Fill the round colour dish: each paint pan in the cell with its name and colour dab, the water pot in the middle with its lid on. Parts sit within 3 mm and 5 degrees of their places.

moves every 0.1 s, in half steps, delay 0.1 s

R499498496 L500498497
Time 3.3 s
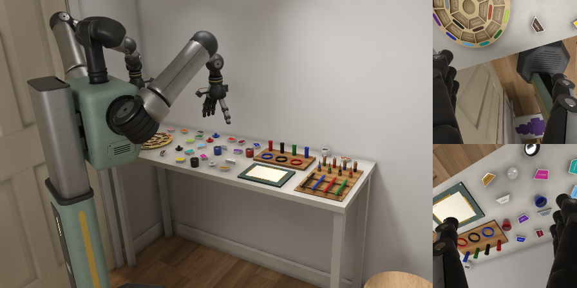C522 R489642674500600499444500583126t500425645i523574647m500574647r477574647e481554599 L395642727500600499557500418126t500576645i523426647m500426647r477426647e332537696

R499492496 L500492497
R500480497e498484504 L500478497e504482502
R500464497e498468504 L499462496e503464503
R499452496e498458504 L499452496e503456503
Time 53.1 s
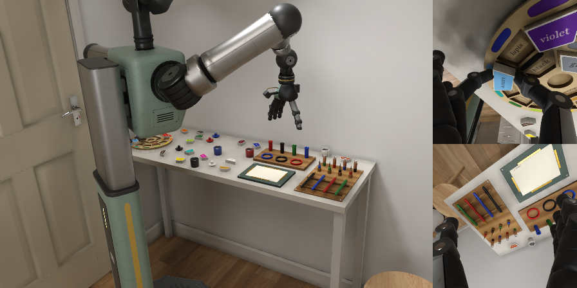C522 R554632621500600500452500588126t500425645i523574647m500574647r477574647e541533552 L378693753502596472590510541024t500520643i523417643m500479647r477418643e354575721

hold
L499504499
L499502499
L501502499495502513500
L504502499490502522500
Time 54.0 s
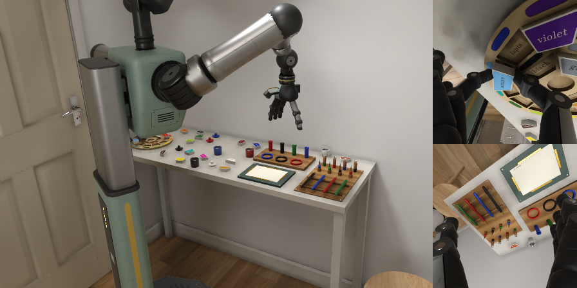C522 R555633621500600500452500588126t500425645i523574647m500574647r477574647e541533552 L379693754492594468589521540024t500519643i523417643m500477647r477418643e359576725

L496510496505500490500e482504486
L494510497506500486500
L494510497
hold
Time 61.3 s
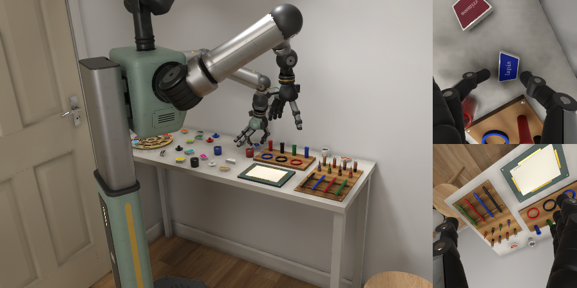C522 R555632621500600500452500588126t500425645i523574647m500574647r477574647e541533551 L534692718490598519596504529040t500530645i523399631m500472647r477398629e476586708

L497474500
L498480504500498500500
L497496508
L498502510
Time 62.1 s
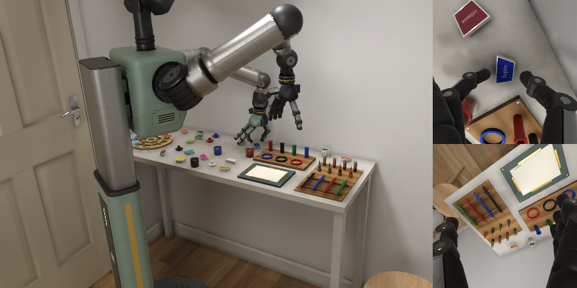C522 R555632621500600500452500588126t500425645i523574647m500574647r477574647e541533551 L534689720490598518595504530040t500530645i523399631m500472647r477398629e475584709

L496518498503500500500t500497500i500498498m500503500
L497534497t500495500m500505500
L497532497
L500514500t500495500m500505500
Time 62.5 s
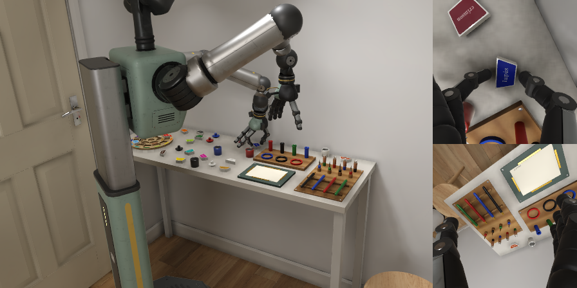C522 R555632621500600500452500588126t500425645i523574647m500574647r477574647e541533551 L534694720490598519595504530033t500526645i523400631m500476647r477398629e476588707

Lt500495500m500505500
Lt500495500m500505500
Lt500495500m500505500
L497496500t500498499i500498498m500504498r500501501
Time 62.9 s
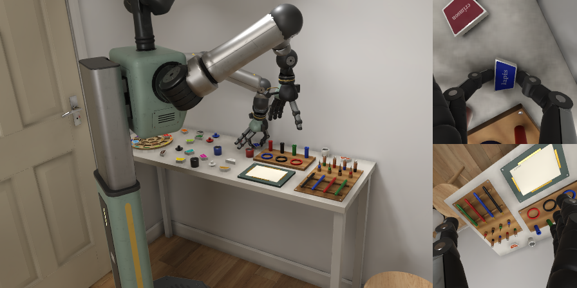C522 R554632621500600500452500588126t500425645i523574647m500574647r477574647e541533551 L534695720490598519595504530026t500523645i523400631m500479647r477398629e477588707

L497484500t500496498i500501501m500509497r500505504
L494470500i500504503r500506505
L477454502500502500500t500494498i500505504r500506505
L453446511500504500500i500505504r500506505
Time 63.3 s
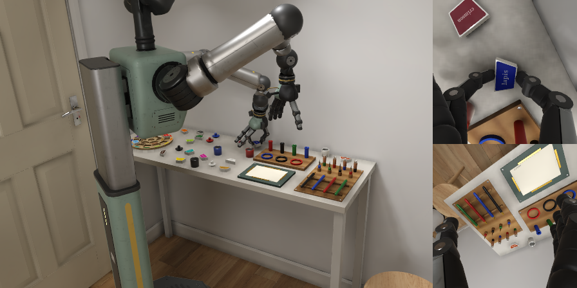C522 R555633621500600500452500588126t500425645i523574647m500574647r477574647e541533551 L532690720490598519596504529025t500523645i523404635m500481646r477403633e474584710

L420456522500506500500i500506505r500506505
L391472529500508500500r500507505
L375486533500508500500i500502502r500506504
L375496533500508500500
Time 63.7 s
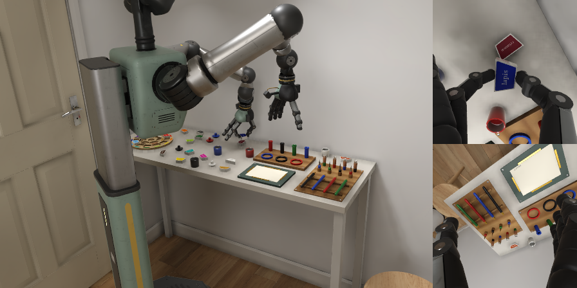C522 R554632621500600500452500588126t500425645i523574647m500574647r477574647e541533551 L511683726492598520597503524025t500523645i523409638m500480646r477410639e455577727

L374498531500508500500r500504502
Re501502504 L374498531499508501500e389488547
L374498531499508501500i500499499r500504502e389490536
L373500532500510500500r500504502e381498530
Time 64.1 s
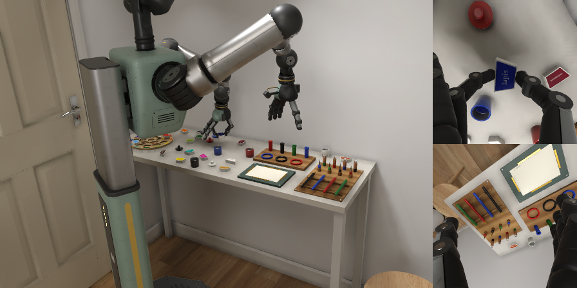C522 R554632621500600500452500588126t500425645i523574647m500574647r477574647e541534551 L484683733493598520598503518025t500523645i523410640m500480646r477414641e429575738

L375498533500510500500e375502520
L373498532501508501500e369506508
L377498531501508501500e370508497
L374498531501508501500
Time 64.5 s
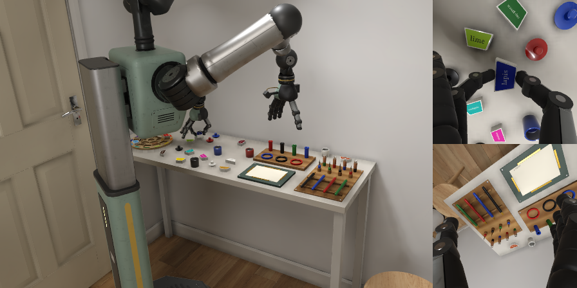C522 R554632621500600500452500588126t500425645i523574647m500574647r477574647e541534551 L457683740494598520599503511025t500523645i523413641m500480646r477417643e399576740

L374498531500508500500
L375498533500508500500
L371498534501508501500
L371498531501508501500
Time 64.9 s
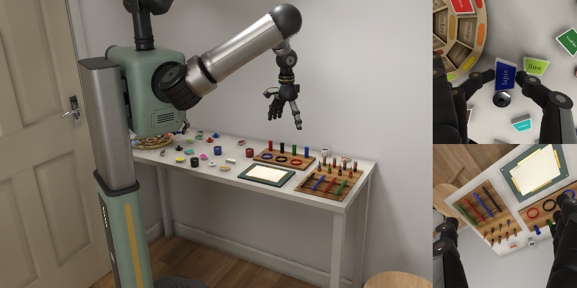C522 R554632621500600500452500588126t500425645i523574647m500574647r477574647e541534551 L430683747496598520600503505025t500523645i523413641m500480646r477417643e366581729

L371498531501508501500
L374498531501508501500
L374500531501510501500
L374504531500510500500
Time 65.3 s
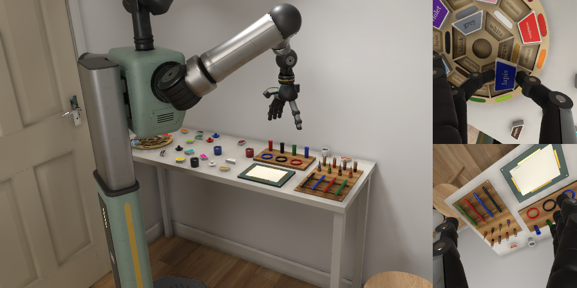C522 R554632621500600500452500588126t500425645i523574647m500574647r477574647e541534551 L402684754497598521600504498025t500523645i523413641m500480646r477417643e343583710

L381514530500508500500e446498432
L393524528501508501500e465502450
L418522520501506501500e477502466
L450514510501504501500
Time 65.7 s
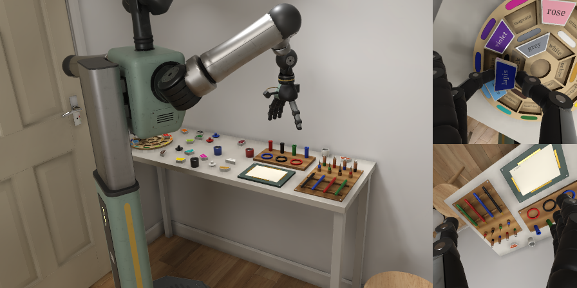C522 R554632621500600500452500588126t500425645i523574647m500574647r477574647e541534552 L380688760498598520600504493025t500523645i523413641m500480646r477417643e334583698

L476506503
hold
hold
hold
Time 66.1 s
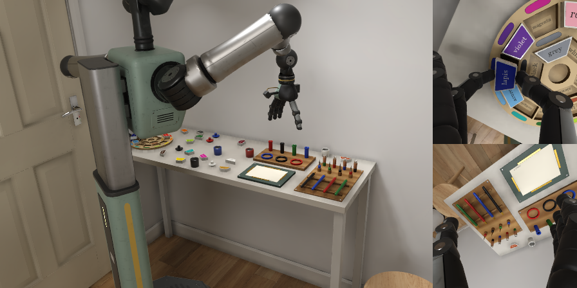C522 R554632621500600500452500588126t500425645i523574647m500574647r477574647e541534552 L377689761497598521600504492025t500523645i523413641m500480646r477417643e334583697

hold
hold
L503498497
hold
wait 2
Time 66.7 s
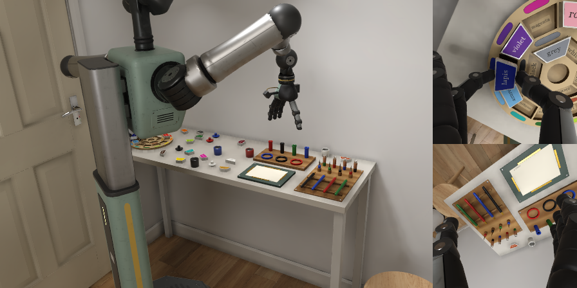C522 R554632621500600500452500588126t500425645i523574647m500574647r477574647e541534552 L377689761497598521600504492025t500523645i523413641m500480646r477417643e334583698

L504508499499502511500
L507516499499502520500
L507514502501500516500
L500508500
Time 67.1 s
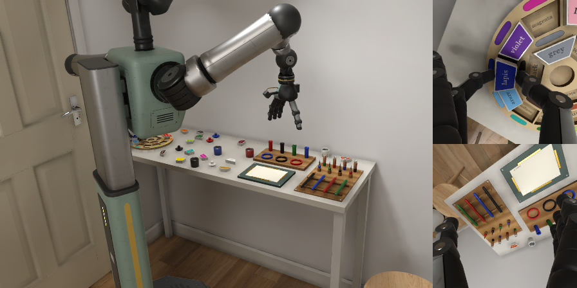C522 R555632621500600500452500588126t500425645i523574647m500574647r477574647e541534552 L378692761488597521599514491025t500523645i523413641m500480646r477417643e338582704

L499504496500500497500
L499502496499500493500
L496502496498500489500
L496502498499500484500
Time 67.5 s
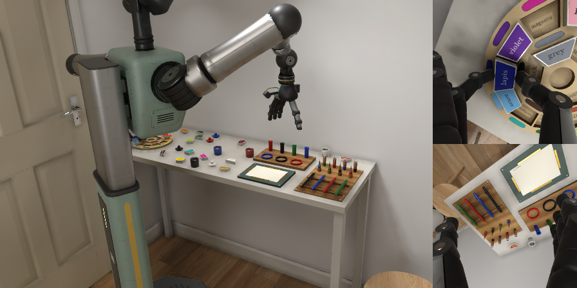C522 R554632621500600500452500588126t500425645i523574647m500574647r477574647e541534552 L378693761493598520599509491025t500522644i523413641m500480647r477417643e337582703

L496502498501500489500
hold
hold
hold
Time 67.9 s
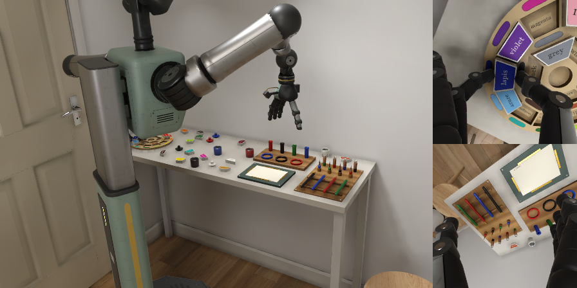C522 R554632621500600500452500588126t500425645i523574647m500574647r477574647e541534552 L378693761498598520600504491025t500522644i523413641m500480647r477417643e335583700

L499498499
L499496499500500503500e503506503
L500496497499500514500
L501494499500500524500t500495499m500509497
L501498499502500520500
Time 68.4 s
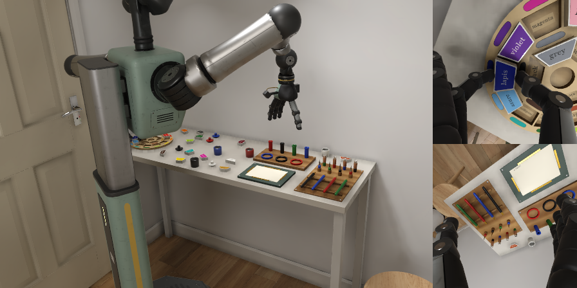C522 R554632621500600500452500588126t500425645i523574647m500574647r477574647e541534552 L378692761489597520599513491025t500522644i523413641m500480647r477417643e339582705

L501504499
L500504497500500497500
L499506499500500492500
L496506498499500487500
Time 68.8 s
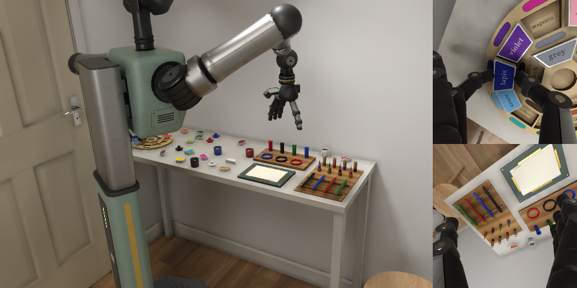C522 R554632621500600500452500588126t500425645i523574647m500574647r477574647e541534552 L378693761488597520599514491024t500521644i523413641m500479647r477417643e339582705

L494504497498500486500
L496504498499500490500
hold
hold
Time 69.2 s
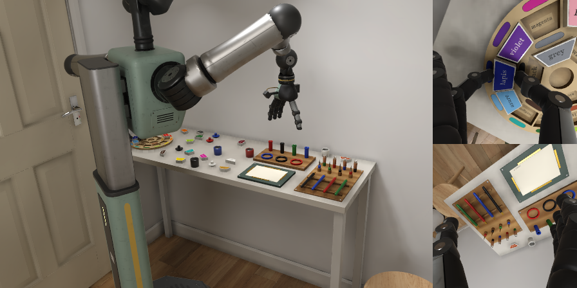C522 R554632621500600500452500588126t500425645i523574647m500574647r477574647e541534552 L378693761495598520599507491024t500521644i523413641m500479647r477417643e337582702

L499504499t500498500i500497498m500508498
Lt500499500i500499499m500503499
Lt500501500i500499500m500499500
L499506499
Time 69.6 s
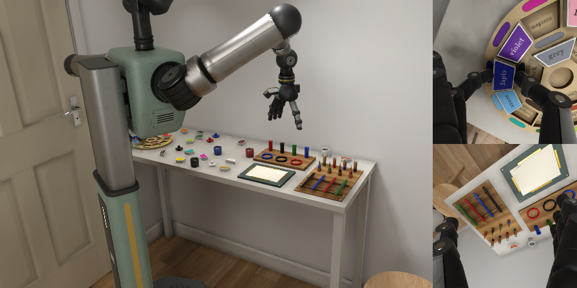C522 R554632621500600500452500588126t500425645i523574647m500574647r477574647e541534552 L378693761495598520599506491026t500521644i523414642m500477647r477417643e337582702

Lt500502500
L497500497t500503501m500500499
L497488497t500506501m500498500e499506496
L500474494500498500500t500509502i500495497m500495500r500493496
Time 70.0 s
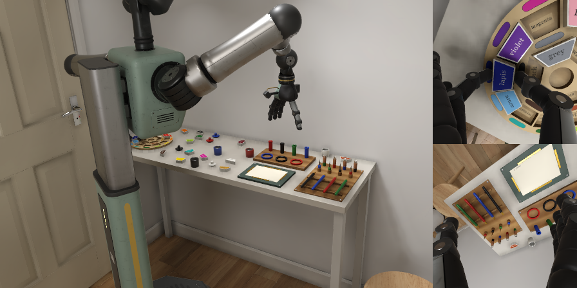C522 R554633621500600500452500588126t500425645i523574647m500574647r477574647e541534552 L378692761495598519599507491029t500523644i523412641m500476647r477417643e336583701

L515464481501488499500i500491493r500488492
L530462462500476500500t500504501i500490493m500497500r500485490
L555470436499464499500i500492493r500489492e508504512
L580482413499454499500i500493494r500492494
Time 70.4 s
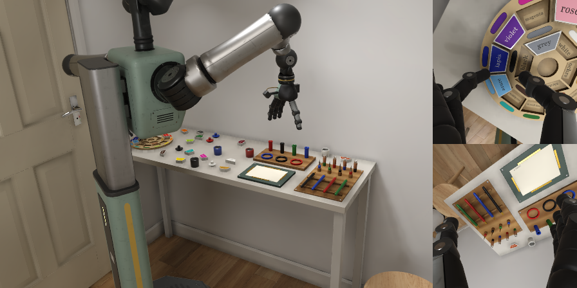C522 R554632621500600500452500588126t500425645i523574647m500574647r477574647e541534552 L385685753493598518599506508039t500529645i523403634m500472647r477404634e336582701

L588492404501448499500i500495496r500494496e545484562
L591498398500446500500i500496497e564486582
L587500399499448499500e582500584
L588500401499448499500e602506591
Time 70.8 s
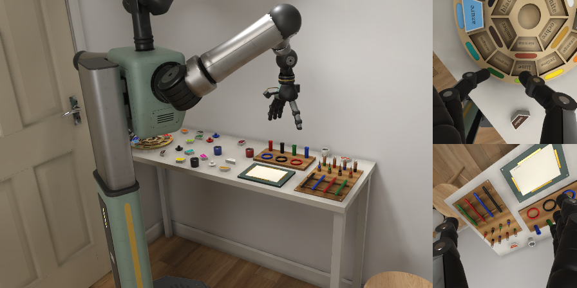C522 R554632621500600500452500588126t500425645i523574647m500574647r477574647e541534552 L404684732487598515589505545039t500529645i523397629m500472647r477398629e348581716

L587500402499450499500
L588498401500448500500
L587500399500448500500
L588504398500446500500e687500560
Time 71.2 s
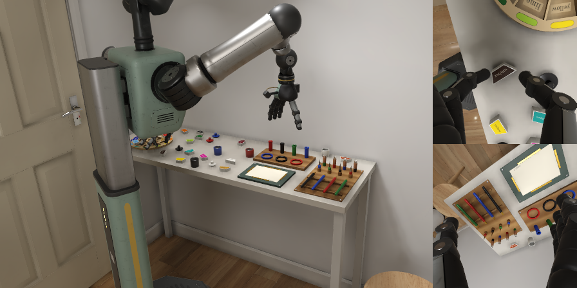C522 R554632621500600500452500588126t500425645i523574647m500574647r477574647e541534552 L423684711482598511567504575039t500529645i523397629m500472647r477398629e380581736

L587514399499446499500e688502534
L581522407500448500500
L563522426500456500500
L539516451499470499500
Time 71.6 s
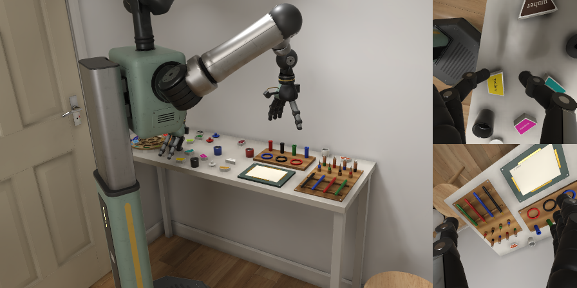C522 R555633621500600500452500588126t500425645i523574647m500574647r477574647e541534552 L439688693479598504535503593039t500529645i523397629m500472647r477398629e416583740

L520508474499482499500
hold
hold
hold
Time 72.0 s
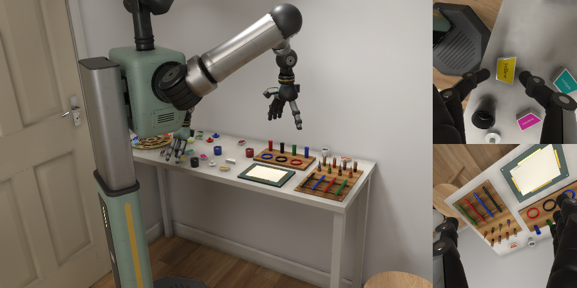C522 R554632621500600500452500588126t500425645i523574647m500574647r477574647e541533551 L442690689479598502528504596039t500529645i523397629m500472647r477398629e420584739

hold
hold
hold
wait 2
L497516500501502499500t500497500m500503500
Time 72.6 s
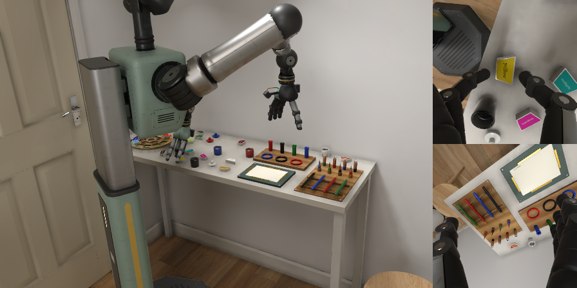C522 R554632621500600500452500588126t500425645i523574647m500574647r477574647e541534551 L442690689479598502528504596039t500529645i523397629m500472647r477398629e420584739

L494532500t500495500m500506500
L496528498t500495500
L499514499t500495500m500506500
Lt500495500m500506500
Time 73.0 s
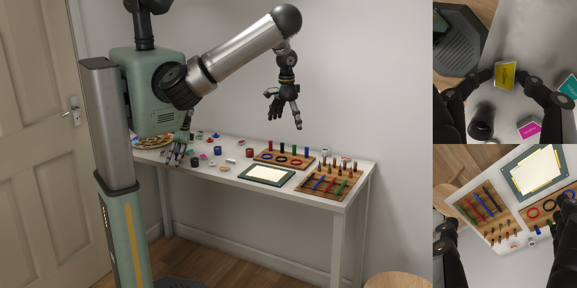C522 R554632621500600500452500588126t500425645i523574647m500574647r477574647e541534551 L441695690479598503529503596030t500525645i523397629m500477647r477398629e421587739

Lt500495500m500506500
Lt500498499m500503499
L500496497t500496498i500502502m500508497r500503503
L500486497t500495498i500506505m500509496r500506505
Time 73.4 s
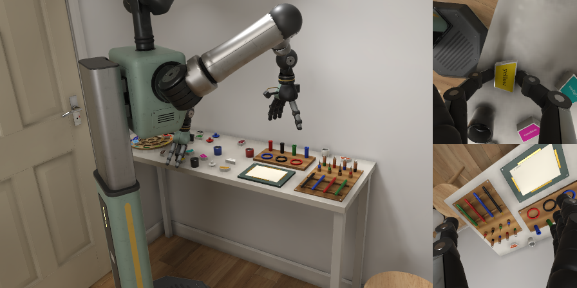C522 R554632621500600500452500588126t500425645i523574647m500574647r477574647e541534551 L441695690480598503529503596026t500523645i523397629m500479647r477398630e420587739

L499472501500504500500t500493498i500508506m500509497r500506505
L489456518500522500500i500507506r500506505
L480448537500544500500i500506505r500506505
L469460561503562500500i500507505r500507505
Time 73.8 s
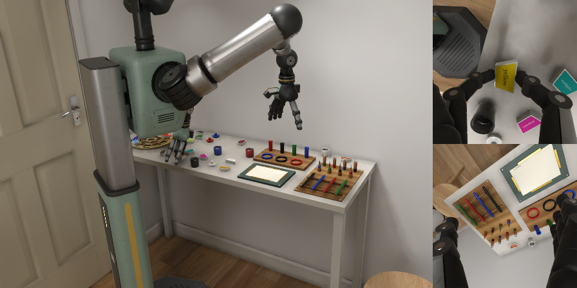C522 R555632621500600500452500588126t500425645i523574647m500574647r477574647e541534551 L440688693480598505540503592025t500522645i523405635m500480647r477404635e414582740

L459474583503578500500i500504503r500504503
L456486589501580501500
L459494583500574500500i500501501r500501501
L461498576501570499500i500500499r500501500
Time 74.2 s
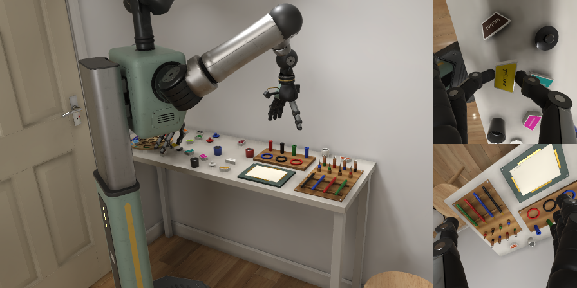C522 R554632621500600500452500588126t500425645i523574647m500574647r477574647e541534551 L432683710486598514582504557025t500522645i523409639m500480647r477409638e388580738

L463498575503570500500
L466500572503568500500
L466500572503566500500r500503502
L464504573503566500500r500506503e409492445
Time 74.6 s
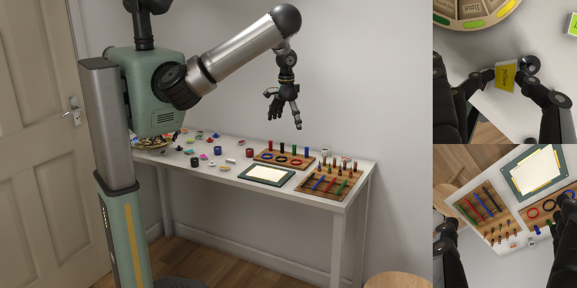C522 R554632621500600500452500588126t500425645i523574647m500574647r477574647e541534551 L425684726495598520599503511025t500522645i523413641m500480647r477410639e362580727

L464512571500568500500e430486450
L466516569500568500500e452476462
L472514561503562500500r500503501e473472479
L477512548503554500500
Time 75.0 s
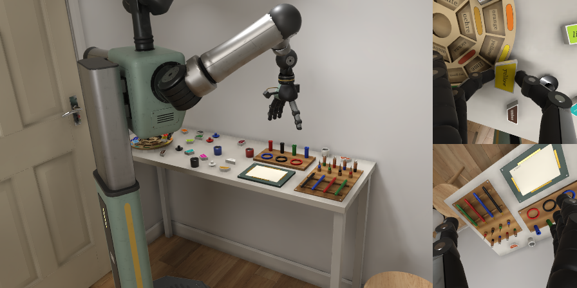C522 R554632621500600500452500588126t500425645i523574647m500574647r477574647e541534552 L418687742505598519593503463025t500522645i523414642m500480647r477416642e351576719

L484510530501540499500
L492504512501520499500
hold
hold
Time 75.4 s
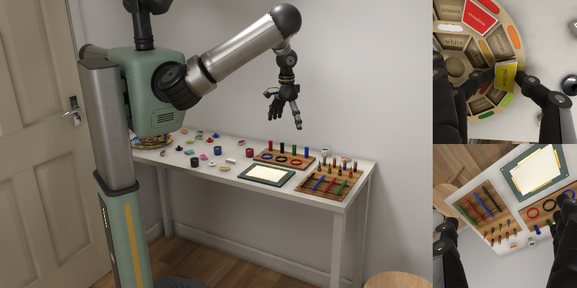C522 R554632621500600500452500588126t500425645i523574647m500574647r477574647e541534552 L415689748510598518582503442025t500522645i523414642m500480647r477418643e349574717

hold
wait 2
L499498496
hold
L499498496
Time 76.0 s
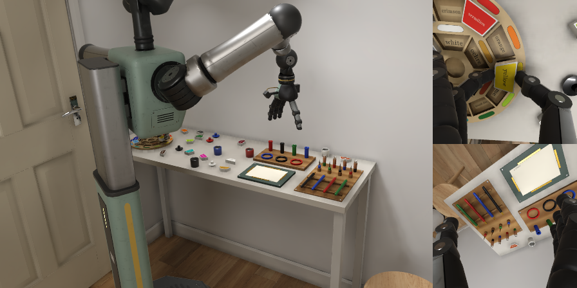C522 R554632621500600500452500588126t500425645i523574647m500574647r477574647e541534552 L415689747510598519582503442025t500522645i523414642m500480647r477418643e349574717

hold
hold
L499506499490500492500
L497514500485498487500
L497514500489498488500
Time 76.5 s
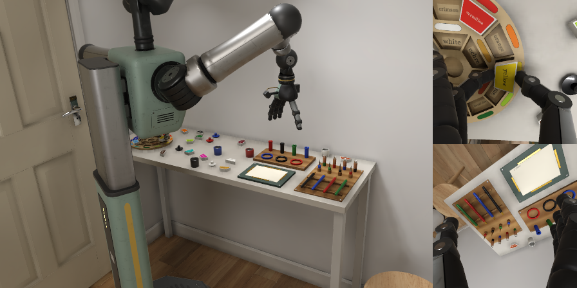C522 R554632621500600500452500588126t500425645i523574647m500574647r477574647e541534552 L415691747513598514582497443025t500522645i523414642m500480647r477418643e349574716

L499510499
L499504499503500503500
L499502499505500506500
L500502497508502509500
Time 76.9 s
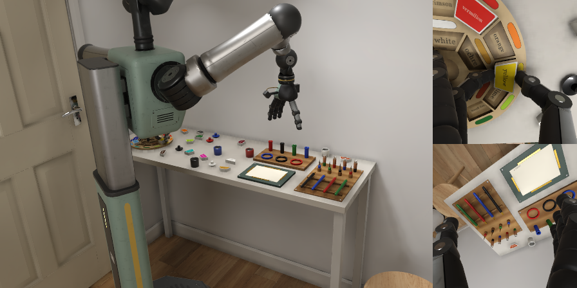C522 R554632621500600500452500588126t500425645i523574647m500574647r477574647e541534552 L415693747514598512582495443025t500522645i523414642m500480647r477418642e350574717

L502500496508502512500
L502498496505500509500
hold
hold
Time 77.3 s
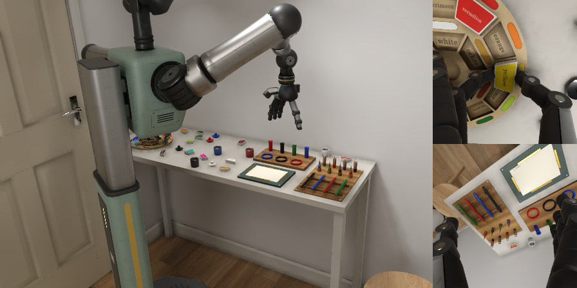C522 R554632621500600500452500588126t500425645i523574647m500574647r477574647e541534552 L415693747508598517582503443025t500522645i523414642m500480647r477418643e352575719

hold
hold
L499500499t500497499i500497498m500505499
L499502499t500499500i500499500m500501500
Lt500501500m500499500
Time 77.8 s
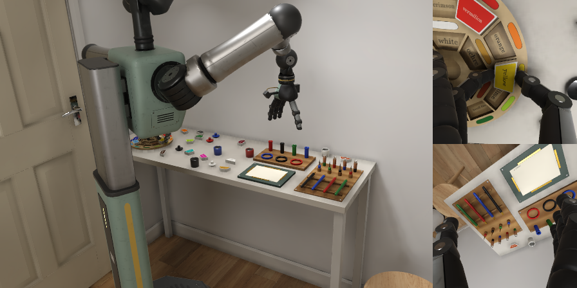C522 R554632621500600500452500588126t500425645i523574647m500574647r477574647e541534552 L415693747508598517582503443025t500522645i523414642m500479647r477418643e352575719

hold
Lt500502500m500500499
L499498499t500503500m500499499r500499499
L499486499t500507500i500498499m500495499r500496498
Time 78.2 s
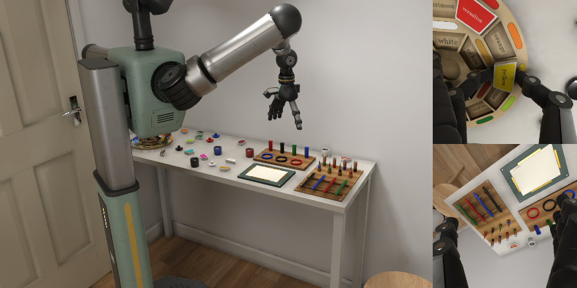C522 R554632621500600500452500588126t500425645i523574647m500574647r477574647e541534552 L415693747508598516582503443028t500523644i523413641m500478647r477418643e352575719

L503472494501498501500t500509501i500491494m500494500r500488493
L515462481501490501500t500505500i500488491r500486492
L531462466499480501500m500498500
L556472443494466503500i500493494r500491494
